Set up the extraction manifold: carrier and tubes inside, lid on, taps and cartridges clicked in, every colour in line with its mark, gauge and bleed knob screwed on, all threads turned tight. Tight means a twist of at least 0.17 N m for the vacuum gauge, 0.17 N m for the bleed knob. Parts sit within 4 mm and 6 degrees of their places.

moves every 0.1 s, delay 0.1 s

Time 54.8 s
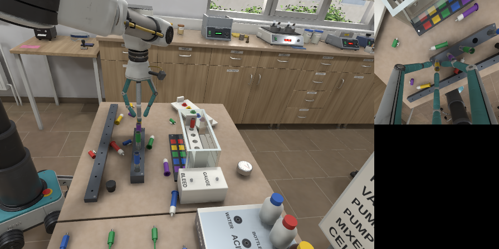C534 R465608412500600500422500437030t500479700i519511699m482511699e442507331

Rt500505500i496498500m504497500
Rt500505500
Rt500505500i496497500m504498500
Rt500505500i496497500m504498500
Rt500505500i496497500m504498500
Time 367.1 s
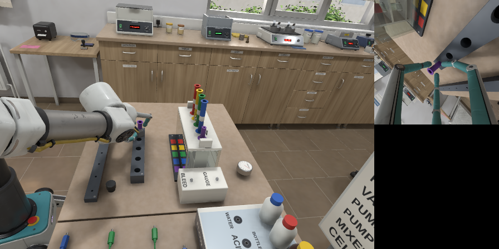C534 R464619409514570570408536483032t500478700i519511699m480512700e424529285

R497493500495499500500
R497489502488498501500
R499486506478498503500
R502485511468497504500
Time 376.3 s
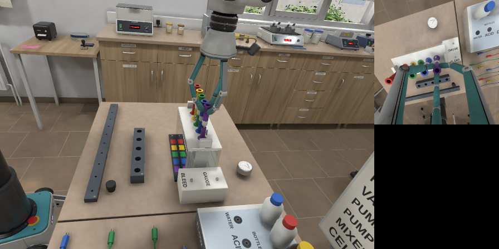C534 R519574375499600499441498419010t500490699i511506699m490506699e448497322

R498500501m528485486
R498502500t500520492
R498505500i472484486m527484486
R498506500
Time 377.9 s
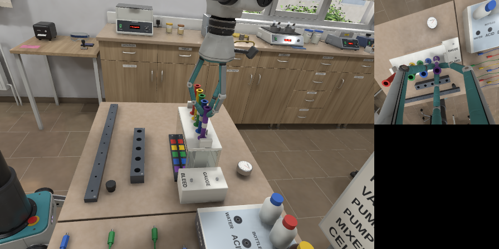C534 R519576375500600498441498419012t500489699i512506700m489507700e448498322

Rt500499500i501501499m499501499
Rt500497500i503502500m497502500
Rt500489500i508505500m491505500
Rt500489500
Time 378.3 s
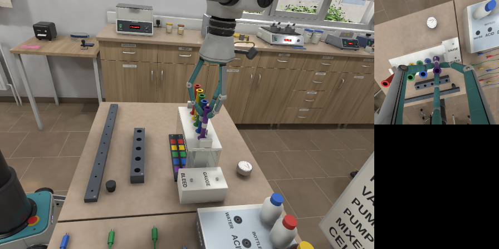C534 R519577375500600498441498419018t500486699i514508699m487508699e448498322

hold
Ri502501500
R498497501
R498489500
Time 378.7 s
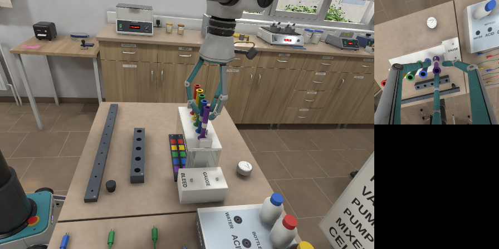C534 R519577375500600498441498419035t500476699i521512700m479512699e448498322

R498479500t500497501i503502500m497501501
R499465500499497499500t500491501i508505500m492504501
R500457501499493498500t500488500i511506500m489506500
R510465500498483494500
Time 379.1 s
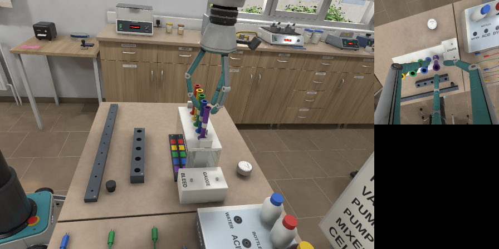C534 R519568375501600497443498418052t500467700i528516700m472516700e448493321

R520480499496473490500
R527493499495468488500
R526498499494468489500t500499500
R519500499494474491500
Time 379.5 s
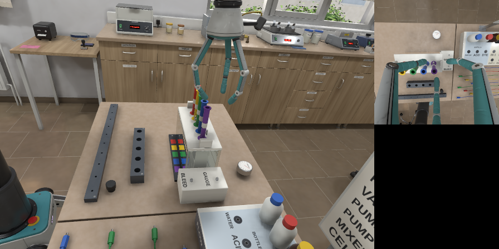C534 R527563374511599495468499405061t500463699i532518700m468518699e448491322

R511500500495480493500
R504500500497488495500
hold
R499499500
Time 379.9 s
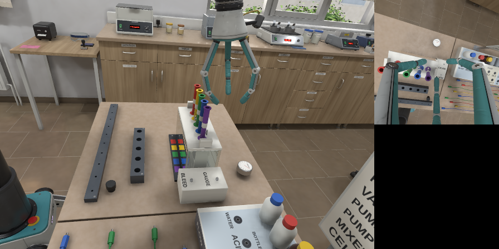C534 R531563374520598493490496401061t500462699i532518700m468519699e448490321

hold
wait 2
R498499499
R498499496 B500500503
R498498491500501500500 B500500506
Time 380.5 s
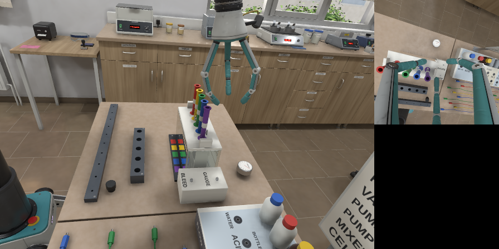C534 R532564374521598494490496401061t500462699i532518700m468519699e448490321

R497498486500502500500 B500500509
R497498481500503500500 B500500512
R497498475500504500500 B500500515
R497498471500505500500 B500500517
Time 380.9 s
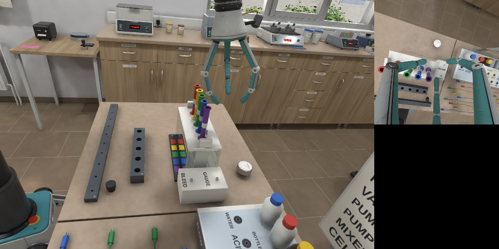C534 R532563375521598494491496401061t500462699i532518700m468519699e449490320

R496498467500505500500 B500500519
R496499465500505500500 B500500520
R496499462500505500500 B500500521
R496499460500506500500 B500500522
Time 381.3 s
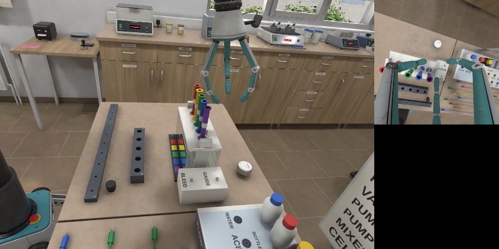C534 R532564376521598494491496400061t500462699i532518700m468519699e451490319

R496498460499506500500 B500500522
R496498460499506500500 B500500522
R496498461500505500500 B500500522
R496498462500505500500 B500500520
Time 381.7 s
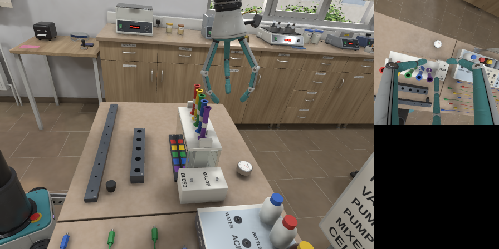C534 R532564376521598494491495400061t500462699i532518700m468519699e453490317

R496498465500505500500 B500500518
R497498468500505500500 B500500517
R497499473500504500500 B500500515
R497499477500504500500 B500500512
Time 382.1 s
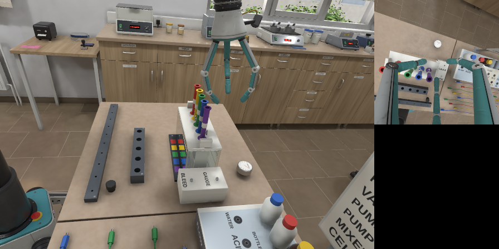C534 R532563375521598494491496400061t500462699i532518700m468519699e454491316

R497499482 B500500509
R497498487 B500500506
hold
hold
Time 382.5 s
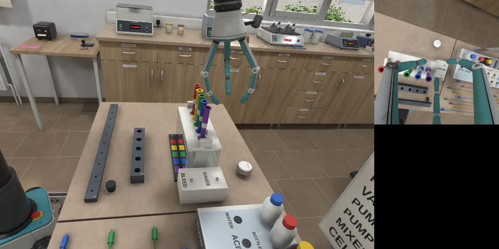C534 R532564374521598494491496401061t500462699i532518700m468519699e454491314

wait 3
R498498500
Re501504501
Re500506501
R498498500e501509501
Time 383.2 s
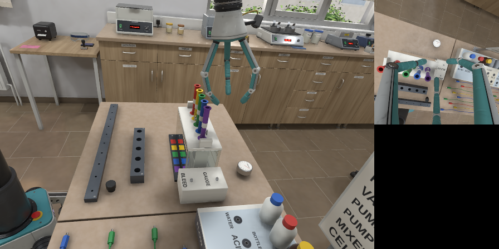C534 R531563374521598494491496401061t500462699i532518700m468519699e454491314

Re500510501
Re501511502
Re501512502
Re501514502
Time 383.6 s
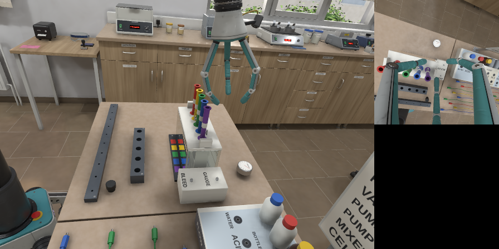C534 R531564374521598494491496401061t500462699i532518700m468519699e454495314

Re501516502
R498497501e501518502
Re501517503
Re501518503
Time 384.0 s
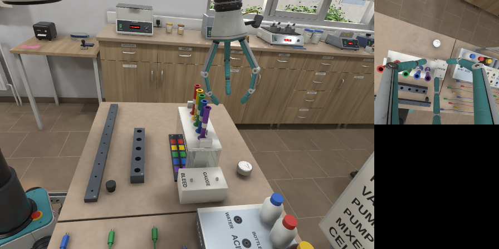C534 R531563374521598494491496401061t500462699i532518700m468519699e454500314

Re501520503
Re502522503
Re502520503
Re501515503
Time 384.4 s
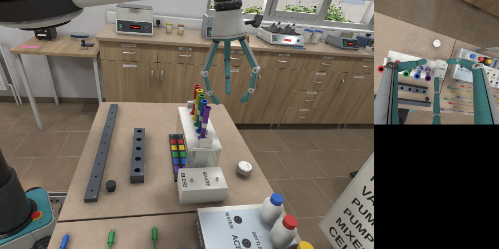C534 R531563374521598494491496401061t500462699i532518700m468519699e454506315

R498498500e502516503
Re502516504
Re503519504
R498499500e503519504
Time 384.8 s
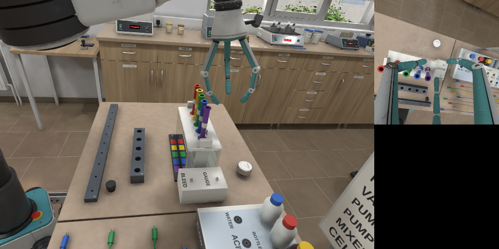C534 R532563374521598494491496401061t500462699i532518700m468519699e455511316

Re503519504
Re504519505
Re504519505
R498499500e503517504
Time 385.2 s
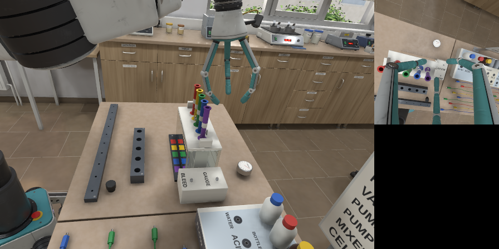C534 R531563374521598494491496401061t500462699i532518700m468519699e456517317

Re503515503
Re503511504
hold
R498500500
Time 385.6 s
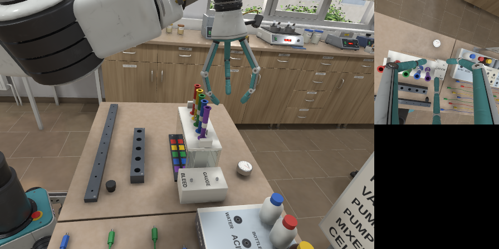C534 R531563374521598494491496401061t500462699i532518700m468519699e457521318

Re502507502
hold
hold
hold
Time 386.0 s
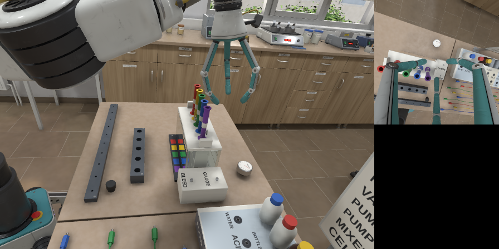C534 R531563374521598494491496401061t500462699i532518700m468519699e457522318

hold
R505511501
R512525502
R523546503
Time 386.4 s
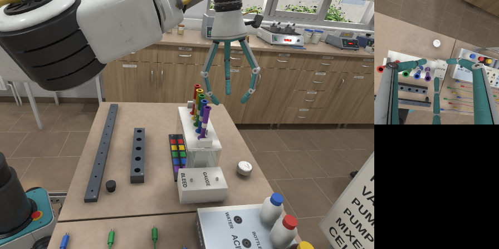C534 R532565374521598494491496401061t500462699i532518700m468519699e458523319

R531560503
R536569503500500500500
R538573504
R538574503
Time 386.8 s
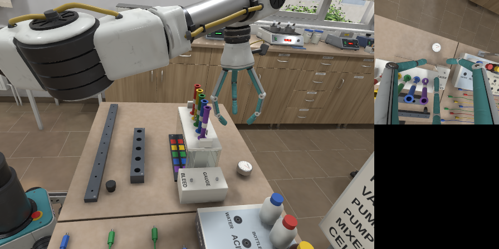C534 R543585375520598494491495401061t500462699i532518700m468519699e461531325

R536572503
R530563502500501499500
R522550502
R512534501
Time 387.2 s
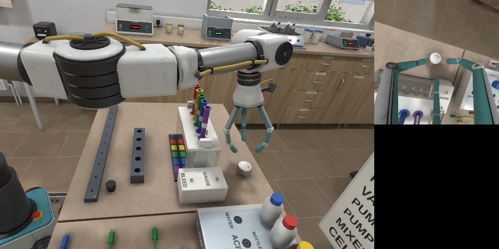C534 R555609376519598493490495401061t500462699i532518700m468519699e463539336

R504520501
R500510500
hold
hold
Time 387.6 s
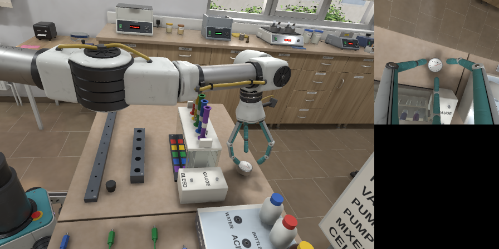C534 R558616376520598493490495401061t500462699i532518700m468519699e464542337

hold
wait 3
R497498501
hold
hold
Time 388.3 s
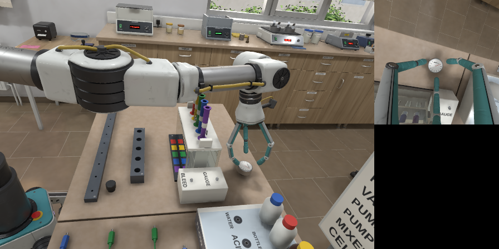C534 R558616376520598494490496401061t500462699i532518700m468519699e464542337

hold
R498503500
R498507500
R498514499
R498517499
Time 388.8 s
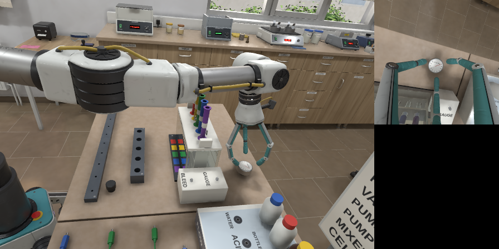C534 R558618376520598493490496401061t500462699i532518700m468519699e464543337

R498518499
R498516500
R498512501
R497508501
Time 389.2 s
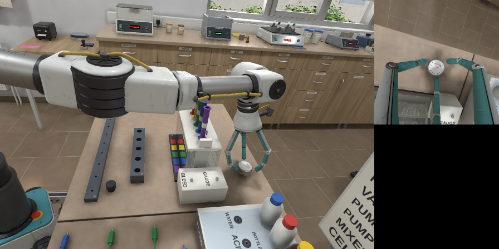C534 R558624376520598493490495401061t500462699i532518700m468519699e464546338

hold
hold
R498499500
Rt500502500i497499500m502499500
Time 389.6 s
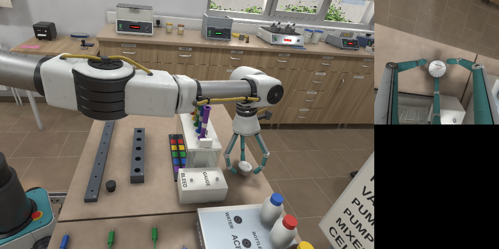C534 R558626376520598493490496401061t500463699i532518700m468519699e464546338

R498498500t500504500i495498500m504498500
Rt500504500i495497500
Rt500504500i496497500m504497500
Rt500504500i497498500m504497500
Rt500504500
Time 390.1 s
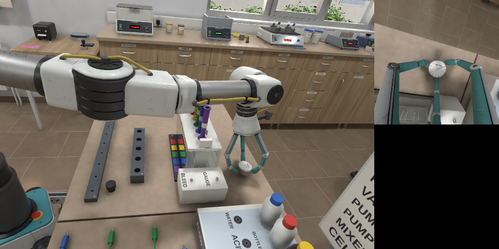C534 R558626376520598494490496401051t500467699i527515700m472516699e464546338

Rt500504499i494496498m505497498
Rt500509498i485492496m514493496
Rt500515496i478488493m521488493
Rt500515496i478488493m521489494
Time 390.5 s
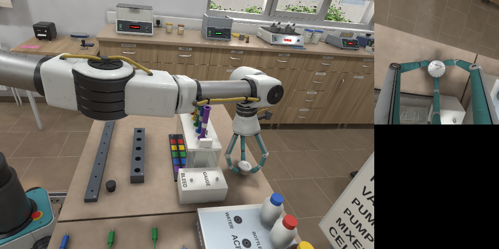C534 R558626376520598494490496401044t500471699i525514699m475514699e464546338

Ri480489494m520489494
Rt500512497i482490494m518490495
Rt500511497i482490495m517491495
R498495500i483490495
R498491500i483491495
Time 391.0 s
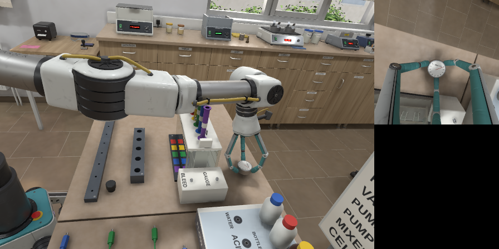C534 R558626376520598494490496401044t500472698i524514699m475514699e464546338

R498482500
R498474500t500512497i481490494m518490494
R497473500
R497477500
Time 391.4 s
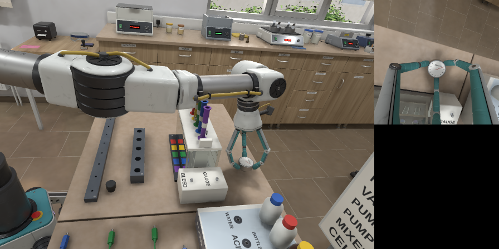C534 R558620376520598494490496401043t500472698i524514699m475514699e464544337

R498485500
R498491500
hold
hold
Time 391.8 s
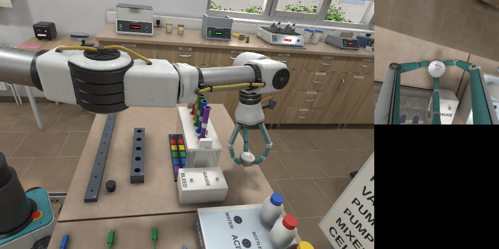C534 R558617376520598494490496401043t500472698i524514699m475514699e464542337

hold
hold
R495486497500502500500
R491472494501505501500
R485453489501510501500
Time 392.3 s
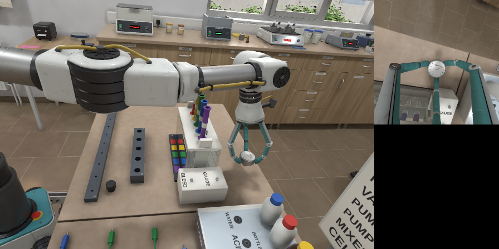C534 R557613375520598493488496401043t500472698i524514699m475514699e463541336

R479442484501513501500
R470442475500516501500
R460452466500518501500
R452474459500519502500e483491446
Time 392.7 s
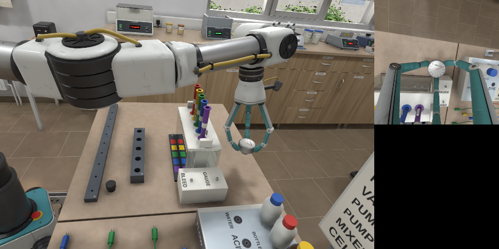C534 R548596368518598491471497404043t500472698i524514699m475514699e461534324

R449496456501518502500
R454518461500516502500
R464531469500513502500
R477534482
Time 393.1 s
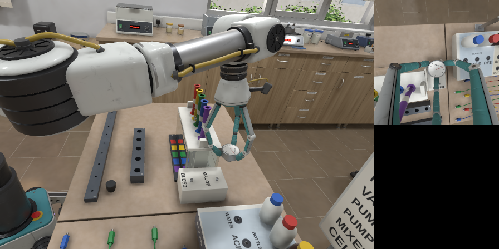C534 R533598354515598488454497412043t500472698i524514699m475514699e453535306

R487529492500504501500
R494520498
R497513499
R498507500
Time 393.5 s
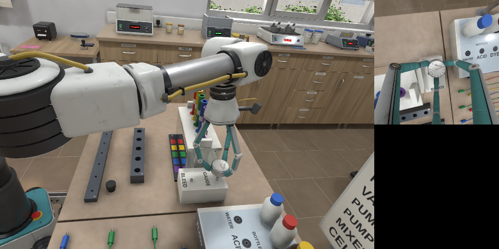C534 R531607352514598488450496413043t500472698i524514699m475514699e452538303

hold
R498500500i481489494m519489494
hold
hold
hold
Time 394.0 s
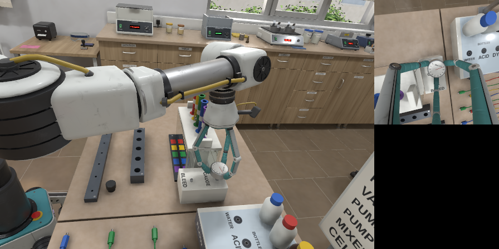C534 R530608352514598488450496413043t500472698i524514699m475513699e452538303

R498499501
R498501501
R498503501
R499504500
R499505500
R498505500
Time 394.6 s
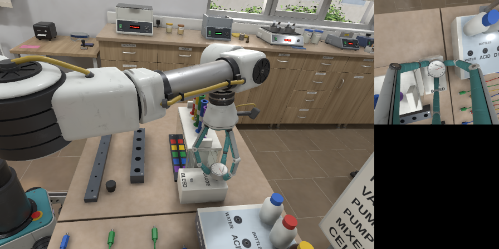C534 R530610352514598488450496413043t500472698i524514699m475513699e452538303

hold
hold
R498498501
hold
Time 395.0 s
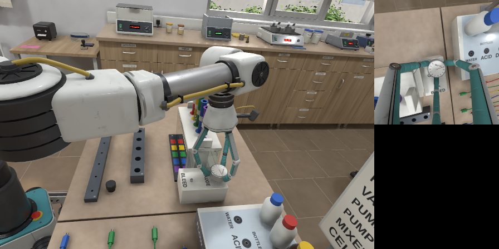C534 R531611352514598488450496413043t500472698i524514699m475514699e452539303

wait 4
R498499501501506500500
R499499501501511500500
R499499501500516500500
R499499502500517500500m517489495
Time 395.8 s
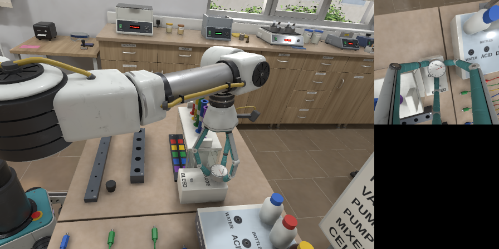C534 R530611352513598488444497417043t500472698i525513699m476514699e452539304

R499499502500518500500
R499499501500517500500t500509498i485492496m513491496
R499499501500512500500t500503500i495497499m504497499
R499499501500507500500t500499500i500501500m499500500
